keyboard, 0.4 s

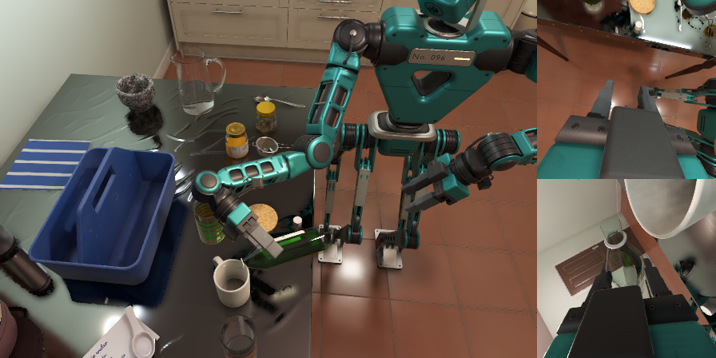R 11 740 414, 72 38 -59, -15 91 39, 57. L 332 700 532, -59 81 6, 10 0 100, 45. Camera 874, 0 76 65, 100 0 0

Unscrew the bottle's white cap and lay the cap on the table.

R> a3 r19 s4 i4 e2 l13 x7
